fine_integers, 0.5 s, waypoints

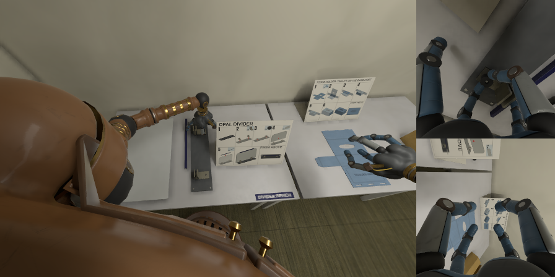R 665 -400 352, 71 41 -57, 71 -41 58, 65, tips 0 -42 179, 42 0 178, 0 42 179, -42 0 179. L 653 335 39, 0 -1 -100, -93 -36 0, 22, tips 0 21 177, 116 0 177, -5 -21 177, -116 0 177. Base. Head 26 57. Camera 99 30 922, 48 23 -84, 44 -90 0
66501,-39957,35192,21301,16364,13851,6465,0,-4243,17914,4185,23,17846,27,4183,17874,-4216,22,17880,65264,33505,3941,25892,-17720,46,2238,0,2083,17710,11595,3,17703,-479,-2115,17750,-11573,0,17693,0,0,0,4507,10016

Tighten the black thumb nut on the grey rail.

66526,-39974,35237,21316,16407,13813,6481,0,-4210,17904,4194,24,17841,27,4191,17868,-4179,24,17873,65296,33526,4126,25776,-17869,47,808,-200,-227,16206,11585,3,17712,1246,1387,15255,-11534,0,17710,43,11,-3,4503,10016
